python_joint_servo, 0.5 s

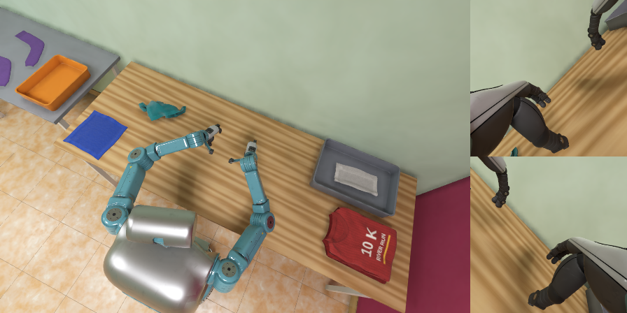R joints 76 16 -42 87 26 -84 34, 686 -108 169, 21 3 -98, 97 12 21, 75, tips 15 1 124, 21 92 125, 4 92 125. L joints 88 23 -63 86 38 -76 47, 687 100 167, 20 -3 -98, -97 11 -20, 74, tips 15 -2 124, 21 -91 126, 4 -91 125. Torso joints 211. Base. Camera 92 -194 1296, 43 12 -90, 41 -91 8
right.servo_j([1.320, 0.281, -0.727, 1.516, 0.446, -1.467, 0.592])
right.gripper.move(0.075)
right.move_thumb(0.015, 0.001, 0.124)
right.move_index(0.021, 0.092, 0.125)
right.move_middle(0.004, 0.092, 0.125)
left.servo_j([1.535, 0.408, -1.092, 1.493, 0.669, -1.329, 0.829])
left.gripper.move(0.074)
left.move_thumb(0.015, -0.002, 0.124)
left.move_index(0.021, -0.091, 0.126)
left.move_middle(0.004, -0.091, 0.125)
torso.move(0.211)
base.move(0.000, 0.000, 0.000)

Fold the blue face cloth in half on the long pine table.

right.gripper.move(0.076)
right.move_thumb(0.016, 0.001, 0.124)
left.gripper.move(0.075)
left.move_index(0.021, -0.092, 0.126)
left.move_middle(0.004, -0.092, 0.125)
base.move(-0.004, 0.025, 0.000)
